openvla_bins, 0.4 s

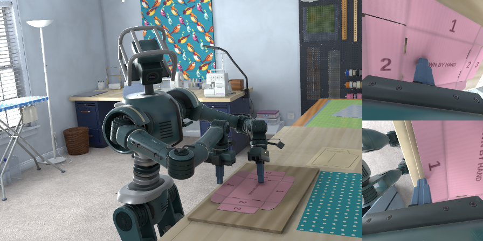R 149 231 1703, 2 97 24, 89 9 -45, 0. L 312 232 1726, 2 98 -22, -47 -19 -87, 0. Base. Camera 639, -8 -97 -21

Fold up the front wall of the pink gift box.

124 146 135 128 128 128 1 128 128 128 128 128 128 1 128 128 128
